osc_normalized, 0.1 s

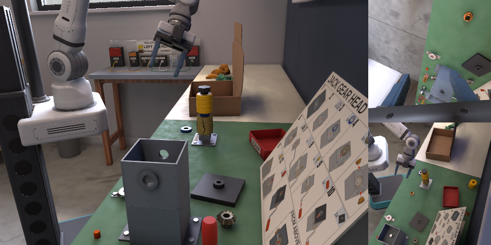R 317 -379 275, -49 -35 -80, 87 -26 -42, 65. Camera 67 -1211 421, 32 88 -34, 93 -36 -4

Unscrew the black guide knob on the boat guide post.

[0.065, 0.036, -0.008, -0.029, -0.153, -0.199, -0.19]
